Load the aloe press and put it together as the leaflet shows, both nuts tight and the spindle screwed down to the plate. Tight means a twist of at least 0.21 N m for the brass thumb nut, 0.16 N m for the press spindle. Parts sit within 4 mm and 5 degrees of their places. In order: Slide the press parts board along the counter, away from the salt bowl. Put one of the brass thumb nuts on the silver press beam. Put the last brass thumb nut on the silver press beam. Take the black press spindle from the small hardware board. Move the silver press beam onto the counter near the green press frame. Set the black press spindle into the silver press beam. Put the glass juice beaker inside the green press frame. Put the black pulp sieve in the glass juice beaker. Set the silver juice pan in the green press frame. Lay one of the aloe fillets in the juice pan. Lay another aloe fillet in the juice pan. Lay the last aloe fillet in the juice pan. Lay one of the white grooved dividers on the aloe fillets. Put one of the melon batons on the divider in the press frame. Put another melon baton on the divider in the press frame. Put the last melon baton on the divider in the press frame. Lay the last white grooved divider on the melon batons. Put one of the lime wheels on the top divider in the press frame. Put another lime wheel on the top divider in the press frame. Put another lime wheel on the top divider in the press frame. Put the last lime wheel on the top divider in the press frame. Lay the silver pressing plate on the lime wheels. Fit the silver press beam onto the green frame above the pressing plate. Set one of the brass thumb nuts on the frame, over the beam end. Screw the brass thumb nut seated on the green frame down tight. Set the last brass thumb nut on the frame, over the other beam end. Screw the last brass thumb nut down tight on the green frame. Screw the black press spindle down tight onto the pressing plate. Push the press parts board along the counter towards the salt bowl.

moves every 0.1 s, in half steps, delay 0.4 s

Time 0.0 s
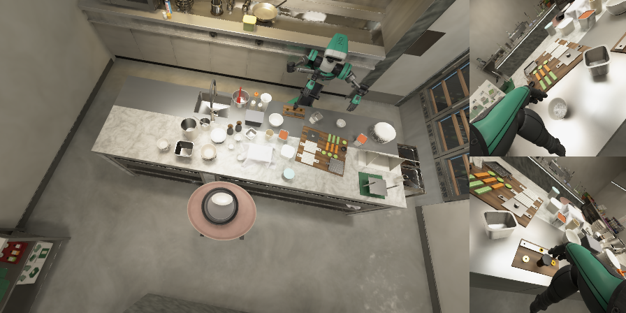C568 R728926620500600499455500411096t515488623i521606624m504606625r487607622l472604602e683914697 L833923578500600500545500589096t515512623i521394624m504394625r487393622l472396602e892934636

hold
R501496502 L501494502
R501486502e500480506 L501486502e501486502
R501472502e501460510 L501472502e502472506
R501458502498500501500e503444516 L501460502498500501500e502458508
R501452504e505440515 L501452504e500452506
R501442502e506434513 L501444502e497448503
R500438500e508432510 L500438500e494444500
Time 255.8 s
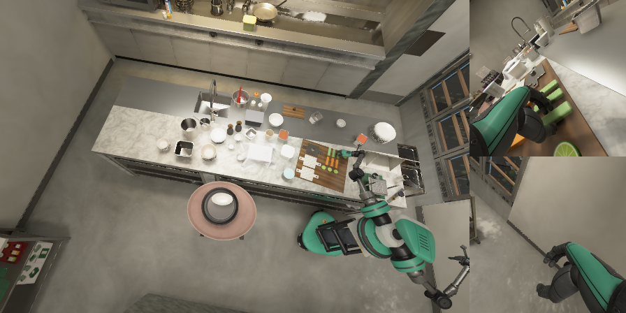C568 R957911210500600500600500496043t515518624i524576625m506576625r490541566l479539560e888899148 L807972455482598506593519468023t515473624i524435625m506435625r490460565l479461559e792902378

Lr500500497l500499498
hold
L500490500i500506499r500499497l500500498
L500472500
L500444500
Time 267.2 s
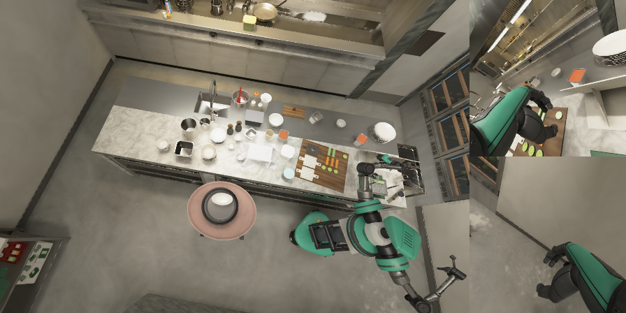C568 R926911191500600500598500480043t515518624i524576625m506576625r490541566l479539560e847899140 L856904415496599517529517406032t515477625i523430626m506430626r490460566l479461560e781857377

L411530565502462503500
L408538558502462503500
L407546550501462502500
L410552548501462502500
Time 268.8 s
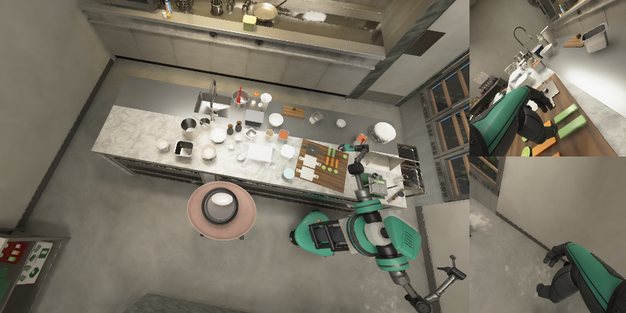C568 R926911191500600500598500480043t515518624i524576625m506576625r490541566l479539560e847899140 L798946458483598506591518464032t515477625i523430626m506430626r490460566l479461560e776878383

hold
hold
L501516504
L503534508
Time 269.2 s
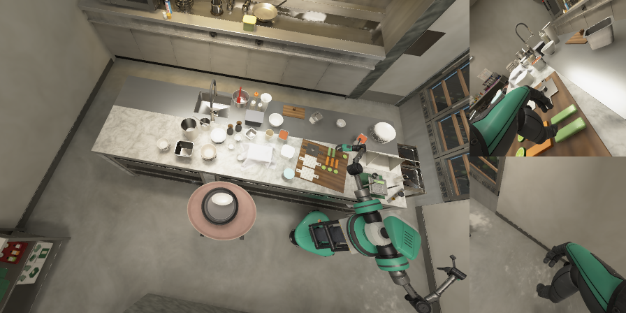C568 R926911191500600500598500480043t515518624i524576625m506576625r490541566l479539560e847899140 L796950460482598506592519467032t515477625i523430626m506430626r490460566l479461560e778884384

L505554506502498499500
L504562505502498499500
L501556502
L501542502
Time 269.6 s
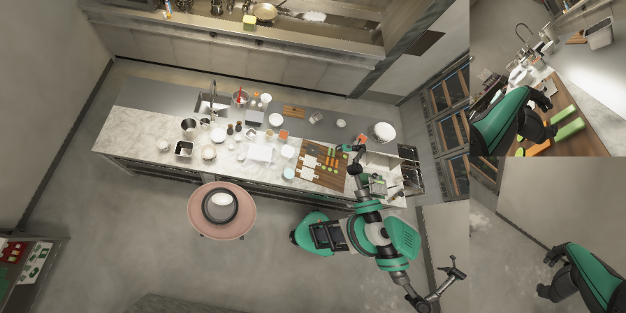C568 R926911191500600500598500480043t515518624i524576625m506576625r490541566l479539560e847899140 L796951460482598506592519467032t515477625i523430626m506430626r490460566l479461560e778885384

L500520500
hold
L500500500
hold
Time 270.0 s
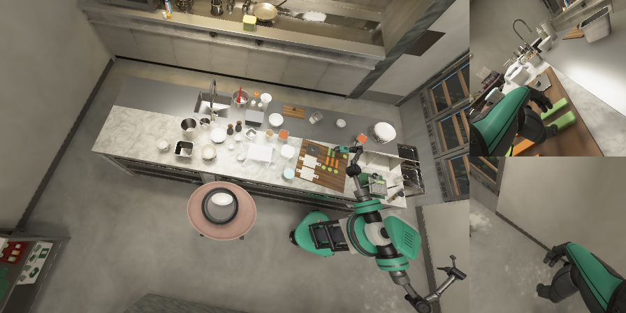C568 R926911191500600500598500480043t515518624i524576625m506576625r490541566l479539560e847899140 L797962461482598506593519468032t515477625i523430626m506430626r490460566l479461560e781894384

hold
hold
L497508492
L496518485
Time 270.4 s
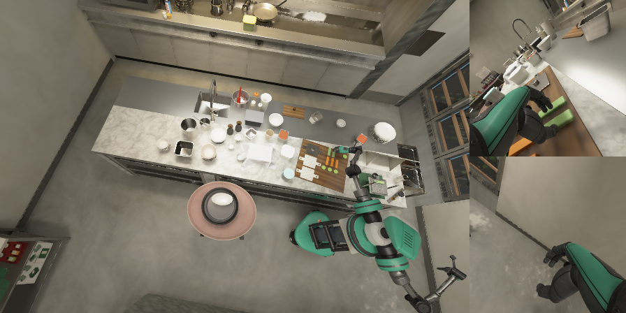C568 R926911191500600500598500480043t515518624i524576625m506576625r490541566l479539560e847899140 L797964461482598506593519468032t515477625i523430626m506430626r490460566l479461560e781896384

L496526485
L498528491
L499528496
L499524498
L500514500
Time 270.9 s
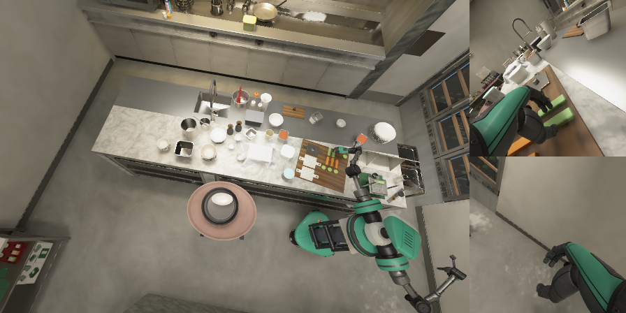C568 R926911191500600500598500480043t515518624i524576625m506576625r490541566l479539560e847899140 L797966460482598507593519468032t515477625i523430626m506430626r490460566l479461560e781895384

L500504500
hold
Lt500497500i500504500m500503500
Lt500495500i500506500m500506500
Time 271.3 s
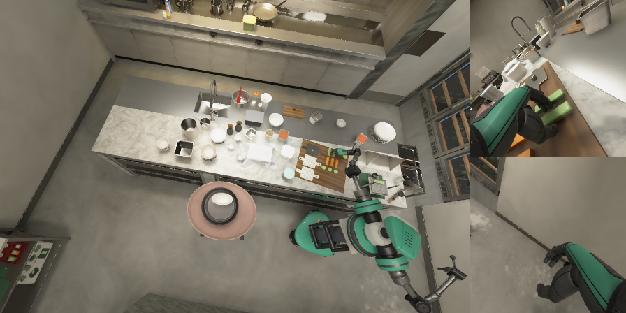C568 R926911191500600500598500480043t515518624i524576625m506576625r490541566l479539560e847899140 L796972459482598506593519468032t515477625i523430626m506430626r490460566l479461560e781898384

Li500506500
Lt500495500i500506500m500506500
Lt500497499i500502499m500502499
Lt500492498i500504498m500503498r500500498l500499498
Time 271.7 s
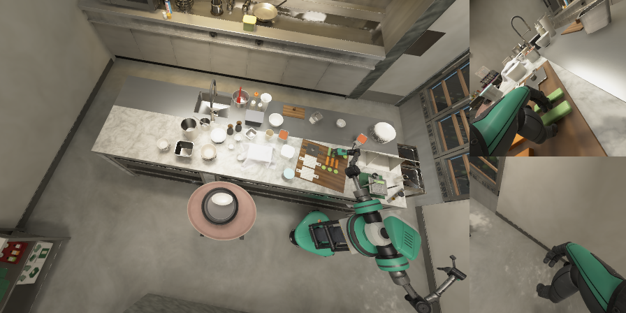C568 R926911191500600500598500480043t515518624i524576625m506576625r490541566l479539560e847899140 L796972459483598506593519468031t515476624i523431626m506430626r490460566l479461560e781898384

Lt501487496i499505498m500505497r500500497l500500497
Lt501486497r500500497l501500497
Li499506498m499506498r500500497l501499497
Lr500500497l501499498
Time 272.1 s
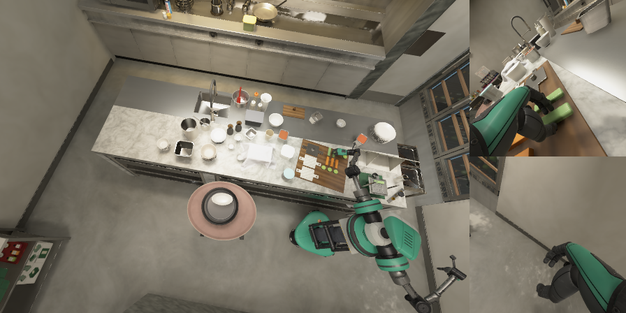C568 R926911191500600500598500480043t515518624i524576625m506576625r490541566l479539560e847899140 L796972459483598506593519468023t515474625i524436626m506435626r490460566l479461560e781898384

Lr500500497l500500498
Lm500506498r500500497l500500498
hold
Lr500499497l500499498
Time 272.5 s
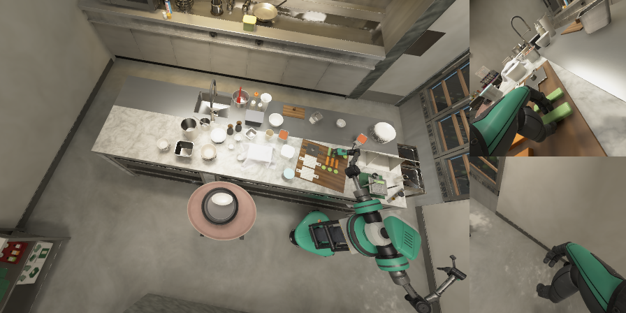C568 R926911191500600500598500480043t515518624i524576625m506576625r490541566l479539560e847899140 L797972459482598506593519468021t515472624i524436625m506435625r490460563l479461556e781898384

hold
Le496512498
Lt501487496i499506499r499499499l500499499
L497502500498500501500e489526493
Le493532495
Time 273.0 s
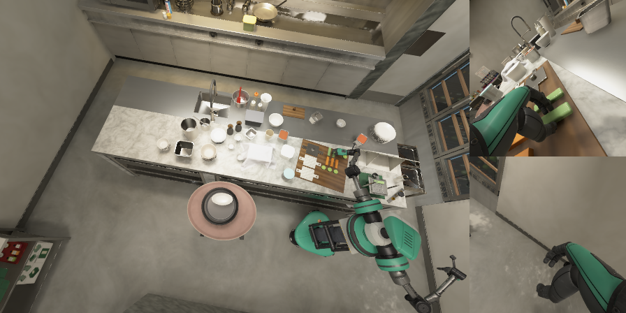C568 R926911191500600500598500480043t515518624i524576625m506576625r490541566l479539560e847899140 L796972459482598506593519468021t515472624i524436625m506435625r490459559l479460553e781898384

Lr500499499e491538492
Le491540489
Le492544486
Le498550484
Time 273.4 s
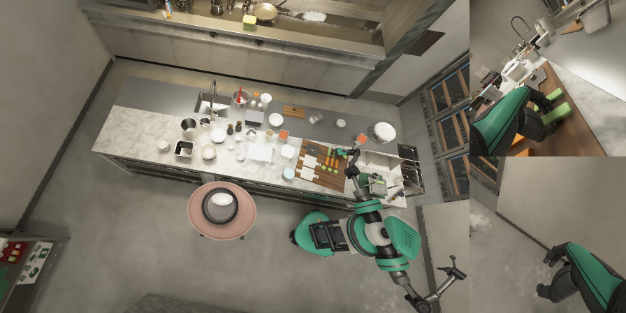C568 R926911191500600500598500480043t515518624i524576625m506576625r490541566l479539560e847899140 L797972459483598506593519467021t515472624i524436625m506435625r490458557l478458551e781901383

Le504554482
Le508552481
Le511548481
Le515546480
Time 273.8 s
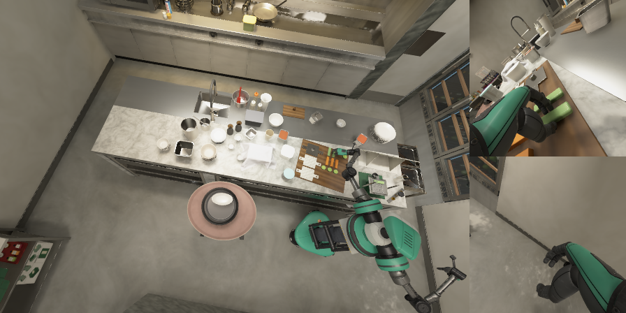C568 R926911191500600500598500480043t515518624i524576625m506576625r490541566l479539560e847899140 L797972459482598506593518467021t515471624i523436625m506435625r490458556l478458551e779909381

Le522546480
Le528544478
Le525534483
hold
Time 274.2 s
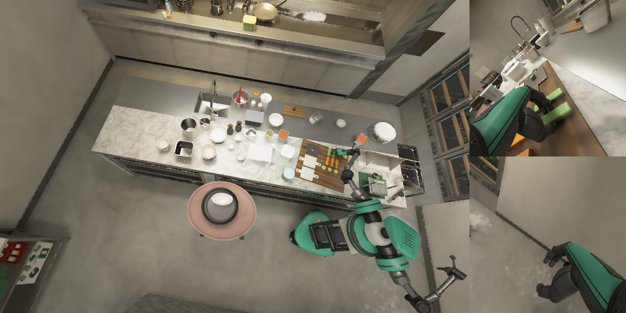C568 R926911191500600500598500480043t515518624i524576625m506576625r490541566l479539560e847899140 L796972459483598506593518468021t515471624i523436625m506435625r490457556l478458551e780919378

L504500499
hold
hold
hold
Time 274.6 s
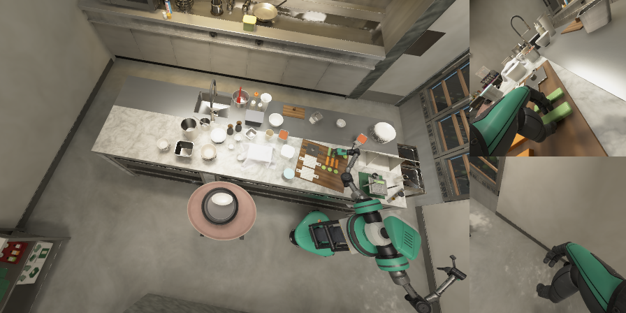C568 R926911191500600500598500480043t515518624i524576625m506576625r490541566l479539560e847899140 L796972459483598506593518468021t516471624i523436625m506435625r490458556l478458551e784927374

hold
Le489482509
Le480470516
L498500501t500488497i499507498e476462519
Le481462518
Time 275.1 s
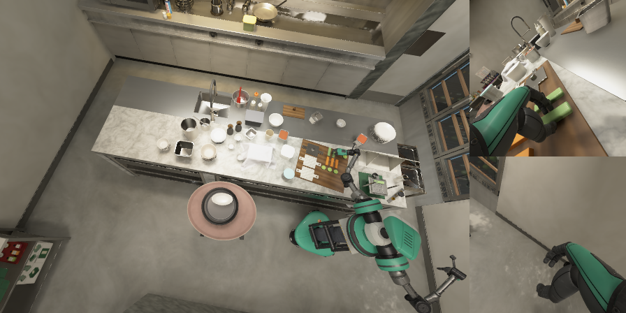C568 R926911191500600500598500480043t515518624i524576625m506576625r490541566l479539560e847899140 L796972459482598506593519467021t516471624i523435626m506435625r490457556l478458551e785928374

L498500501e485460517
Le487458516
Le491460515
Le494458515
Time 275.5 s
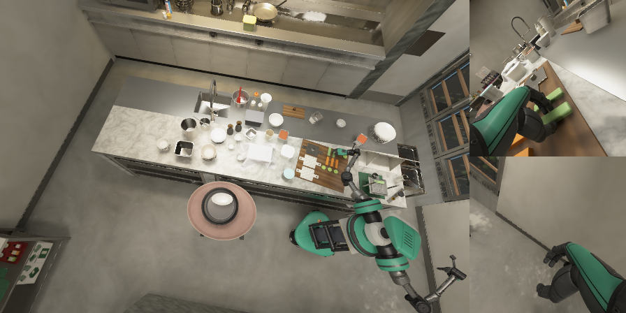C568 R926912191500600500598500480043t515518624i524576625m506576625r490541566l479539560e847899140 L797972459482598506593519467021t515471624i523436626m506435625r490457556l478458551e782923376

Le498456514
Le499456511
Le503460510
Le507464509
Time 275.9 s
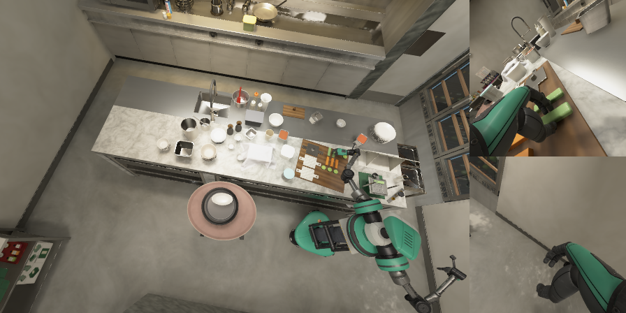C568 R926911191500600500598500480043t515518624i524576625m506576625r490541566l479539560e847899140 L797972459482598506593519467021t515472624i523436625m506435625r490457556l478458551e779915379

L498498501e509466508
L498482501
L498460501
L506430498502502499500
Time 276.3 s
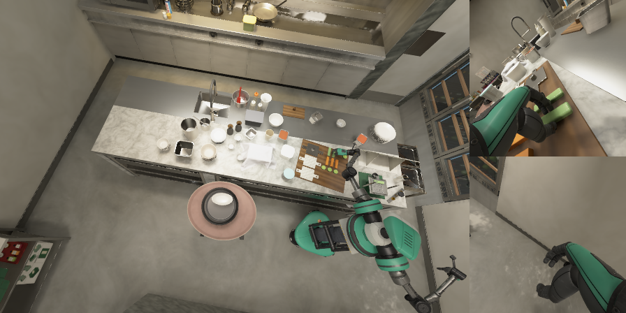C568 R926911191500600500598500480043t515518624i524576625m506576625r490541566l479539560e847899140 L797972459482598506593519467021t515471624i523436625m506435625r490457556l478458551e779906382

L514406492502504499500e514372504
L525392480500508500500
L529388472497512500500
L532390467498516501500
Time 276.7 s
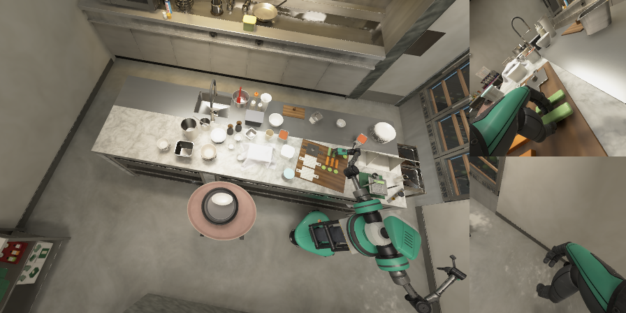C568 R926911191500600500598500480043t515518624i524576625m506576625r490541566l479539560e847898140 L796969459482598506593519468021t515472624i523436625m506435625r490457556l478458551e780898383

L535390467498518501500
L538392465499518498500
L545394464499518498500
L555400459500520500500e496442470
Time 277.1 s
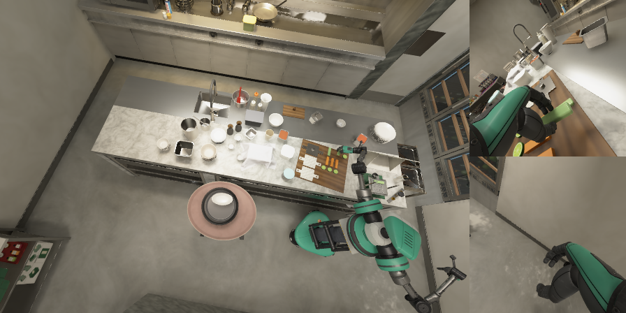C568 R926911191500600500598500480043t515518624i524576625m506576625r490541566l479539560e847898140 L800953457483598508591519464021t515472624i523436625m506435625r490457556l478458551e782873383

L565408456498522501500e503452472
L577422452498528501500e504460476
L587434452497532500500e506468482
L593450450499536498500e513476487
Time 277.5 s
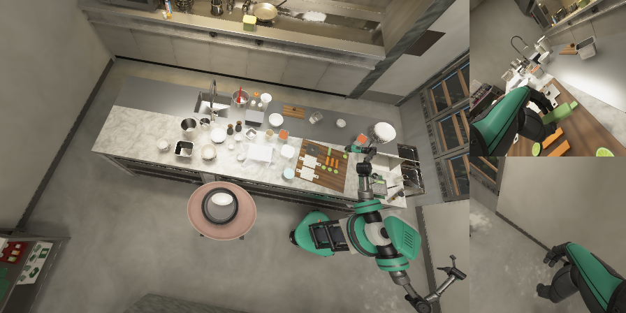C568 R926911191500600500598500480043t515518624i524576625m506576625r490541566l479539560e847898140 L808929449484598510586519452021t515472624i523436625m506435625r490457556l478458551e779857377

L594462448499536498500e520482489
L596472444500536500500
L598474440500534500500
L597482436500534500500
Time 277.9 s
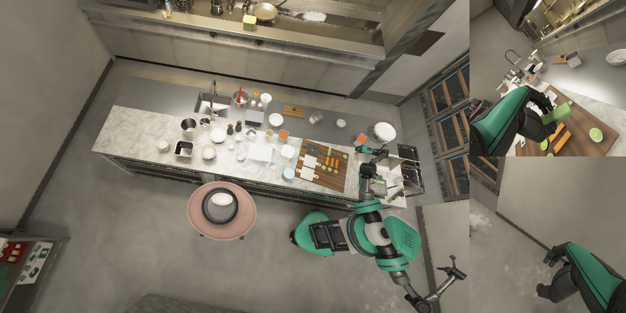C568 R926911191500600500598500480043t515518624i524576625m506576625r490541566l479539560e847899140 L823912439486598513575519437021t515472624i523436625m506435625r490457556l478458551e780848372

L595484433499532498500
L590488426499530498500e538484487
L588492421499530498500e540482483
L585496417499530498500
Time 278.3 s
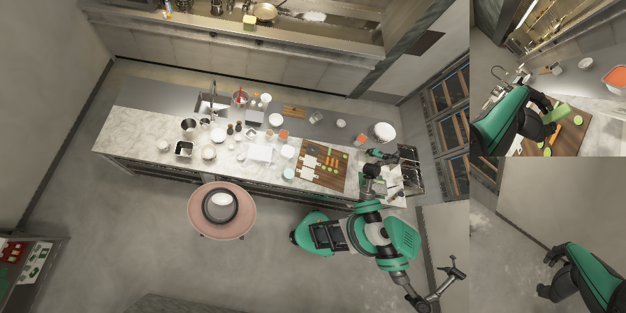C568 R926911191500600500598500480043t515518624i524576625m506576625r490541566l479539560e847899140 L842906428489598516557520420021t515472624i523436625m506435625r490457556l478458551e784845370

L584500416499530498500e539502497
L581500416499530498500e540506499
L578504415499530498500e543508499
L573508412499530498500e543508497
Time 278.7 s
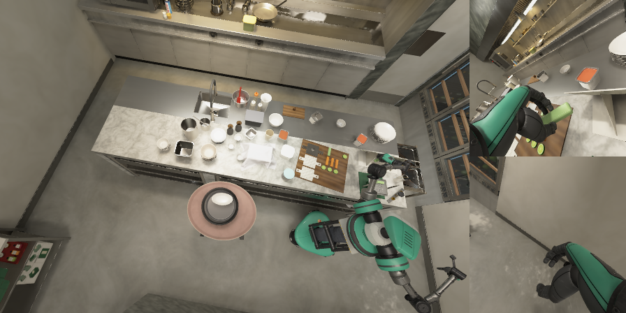C568 R926911191500600500598500480043t515518624i524576625m506576625r490541566l479539560e847899140 L861903414492598518539520410021t515472624i523436625m506435625r490457556l478458551e792842367

L566514407499530498500e542512498
L556520400499530498500e540514499
L548526396499528498500e538516500
L537526402499526498500e536516500
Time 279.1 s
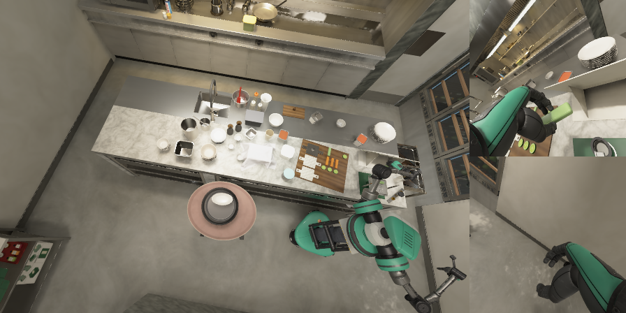C568 R926911191500600500598500480043t515518624i524576625m506576625r490541566l479539560e847899140 L875903399495598519522520404021t515472624i523436625m506435625r490457556l478458551e801842366

L530528412499524498500e533510494
L522522431499520498500e526510495
L517516451499514498500e520516502
L509508475e511516507
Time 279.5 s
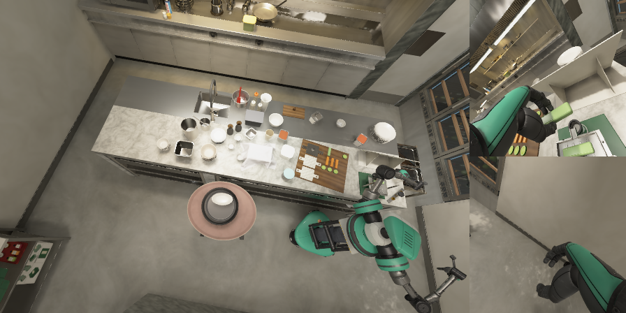C568 R926911191500600500598500480043t515518624i524576625m506576625r490541566l479539560e847899140 L889907376499598520499520402021t515472624i523436625m506435625r490457556l478458551e809844365

hold
L500500500
hold
L499500498500502500500
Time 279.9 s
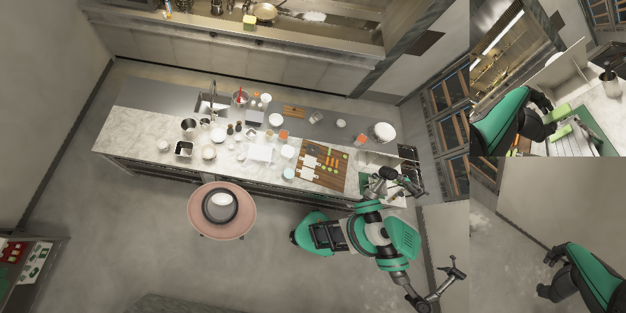C568 R926912191500600500598500480043t515518624i524576625m506576625r490541566l479539560e847899140 L894912362502598520485520403021t515472624i523436625m506435625r490458556l478458551e815847364

Lt502487496m500505498
hold
B497501500
B487506499
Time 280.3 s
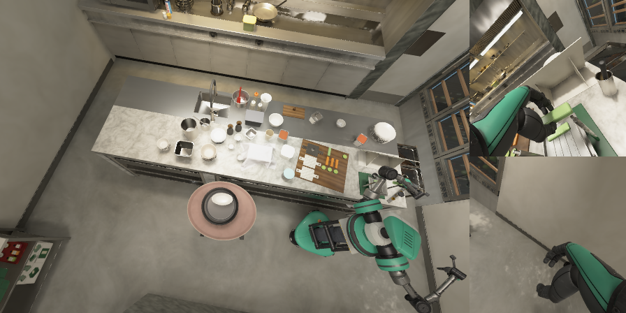C568 R926911191500600500598500480043t515518624i524576625m506576625r490541566l479539560e847899140 L895913361503598519485519403021t515472624i523436625m506435625r490457556l478458551e816848365

B473512498
B464516497
B464515497
L487494503499500498500 B472512498
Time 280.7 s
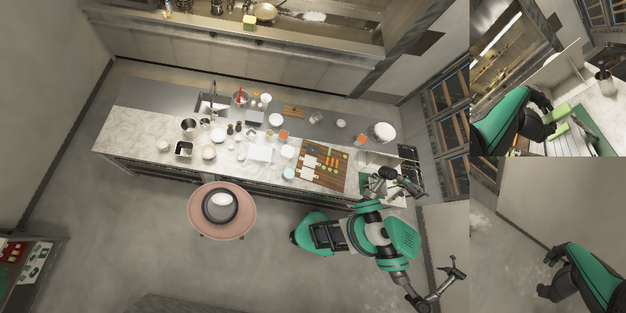C568 R926911191500600500598500480043t515518624i524576625m506576625r490541566l479539560e847899140 L895913360503598519484519403021t515472624i523436625m506435625r490457556l478458551e816848365

B485506499
hold
hold
hold
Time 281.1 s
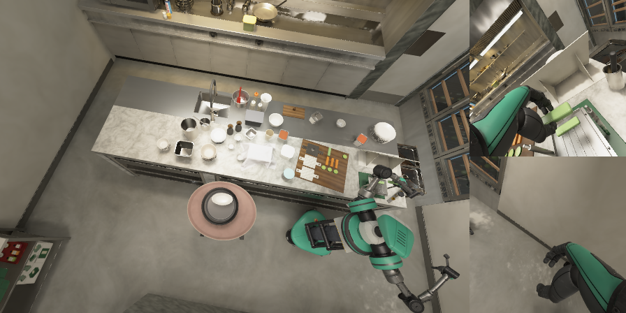C568 R912911193500600500598500479043t515518624i524576625m506576625r490541566l479539560e833899143 L881913363503598519483519403021t515472624i523436625m507435625r490457556l478458551e803848368

hold
hold
hold
hold
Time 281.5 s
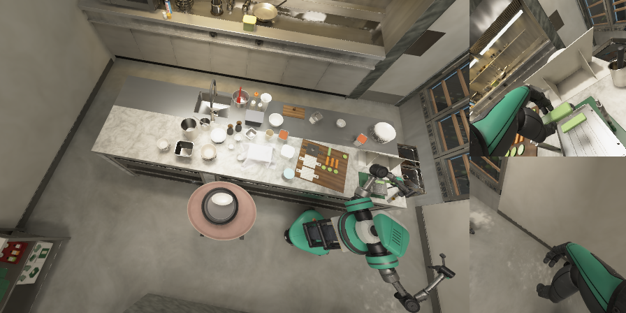C568 R908911193500600500598500479043t515518624i524576625m506576625r490541566l479539560e829899143 L878912363503598519483519403021t515472624i523436625m507435625r490457556l478458551e799848369

hold
hold
hold
L499512498
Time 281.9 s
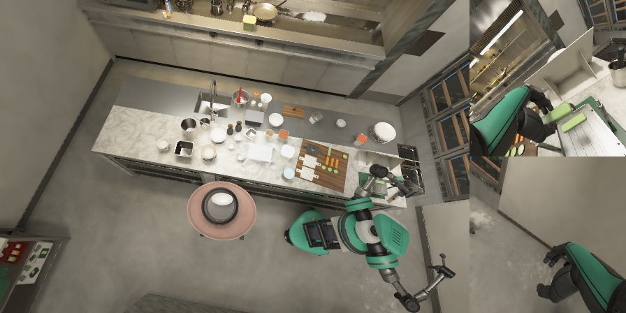C568 R907911194500600500598500479043t515518624i524576625m506576625r490541566l479539560e829899143 L877912364503598519483519403021t515472624i523436625m507435625r490457556l478458551e799848368

L500530497
L502554496
L503570497
L502582499e526540513
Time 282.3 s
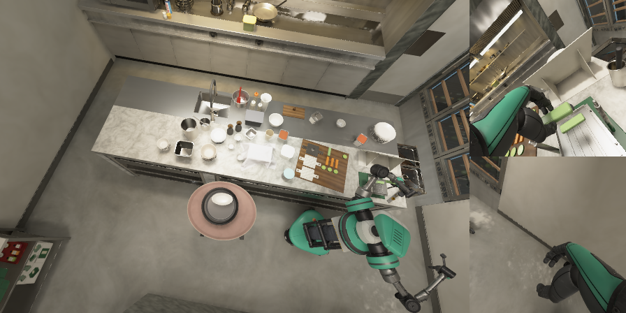C568 R909912193499600500598501479043t515518624i524576625m506576625r490541566l479539560e829899143 L879913363503598519483519403021t515472624i523436625m507435625r490457556l478458551e800848368

L500584500e525548516
L498580501e524542511
L498572501
L499554498
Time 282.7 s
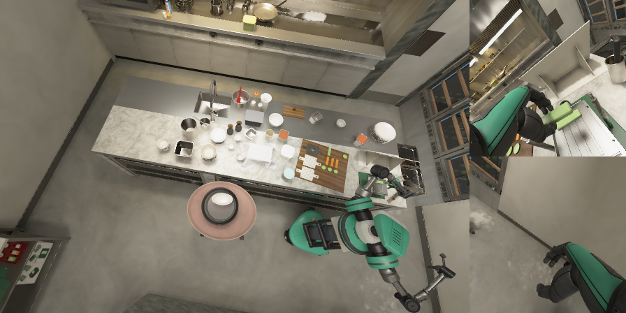C568 R908911193500600500598500479043t515518624i524576625m506576625r490541566l479539560e829899143 L879922363503598519483519403021t515472624i523436625m507435625r490457556l478458551e803850368

L499540498
L500520500
hold
hold
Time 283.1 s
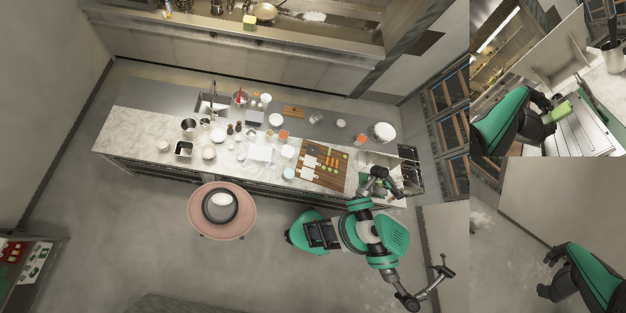C568 R908911194500600500598500479043t515518624i524576625m506576625r490541566l479539560e829899143 L879938363503598519483519403021t515472624i523436625m507435625r490457556l478458551e809858370

hold
hold
hold
hold
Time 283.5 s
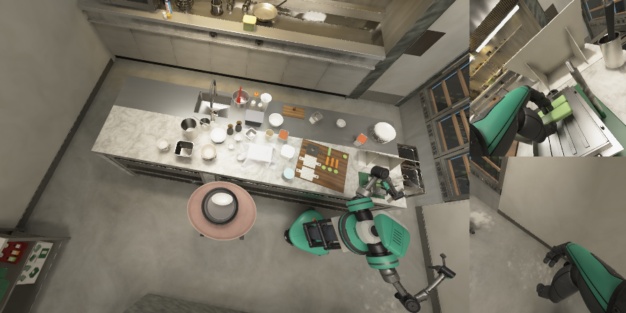C568 R909911193500600500598500479043t515518624i524576625m506576625r490541566l479539560e829899143 L879944363503598519483519403021t515472624i523436625m507435625r490457556l478458551e811860370

L496510501499496498500
L494520502497492497500
L494526502499492498500
L498522501t500491498i500505499m500503500
L498514501t500497500i500502500m500501500
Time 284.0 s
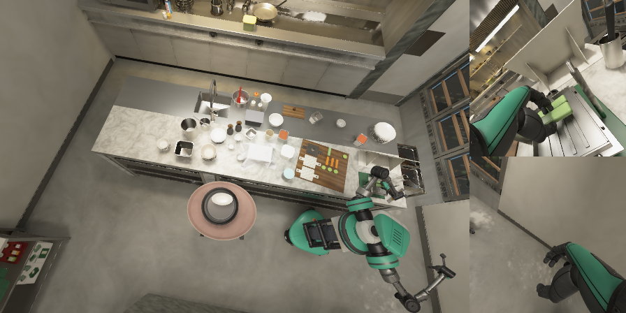C568 R908911193500600500598500479043t515518624i524576625m506576625r490541566l479539560e829899143 L879944363503598519483519403021t515472624i523436625m507435625r490457556l478458551e811860370

L500504500t500501500i500499500m500500499
Lt500501500m500499500
Li500498500m500498500
Lm500499500
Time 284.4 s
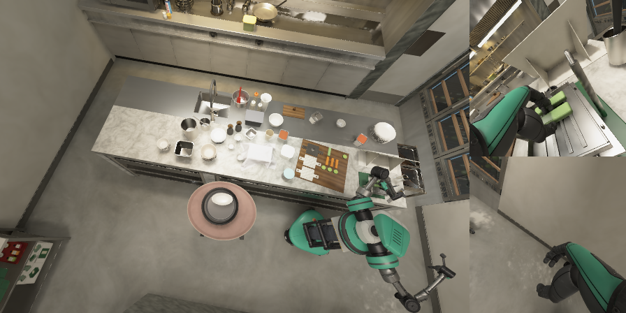C568 R908911193500600500598500479043t515518624i524576625m506576625r490541566l479539560e829899143 L878949363503598518488518402022t515472624i524436626m507434626r490457556l478458551e812862369

hold
hold
L500480500
L500458500
